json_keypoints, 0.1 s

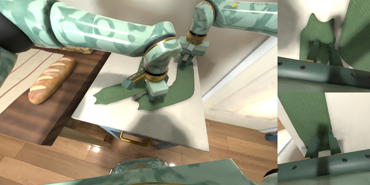R 588 -271 834, 1 -1 -100, 40 92 0, 24. L 419 -73 834, 0 0 -100, 98 19 0, 24. Base. Head -6 57. Camera 228 -7 1164, 54 -6 -84, -11 -99 0
{"right": {"points": [587.4, -270.6, 954.2, 579.5, -291.5, 834.2, 596.9, -251.0, 834.1]}, "left": {"points": [418.9, -72.9, 954.1, 440.9, -68.6, 834.2, 397.4, -77.0, 834.1]}, "base": [0.0, 0.0, 0.000], "head": [-0.108, 0.996]}

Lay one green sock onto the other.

{"right": {"points": [587.3, -270.7, 950.5, 579.1, -291.5, 830.5, 596.5, -251.0, 830.4]}, "left": {"points": [419.4, -73.2, 951.6, 441.4, -68.7, 831.7, 397.9, -77.1, 831.6]}, "base": [0.1, 0.2, 0.001]}
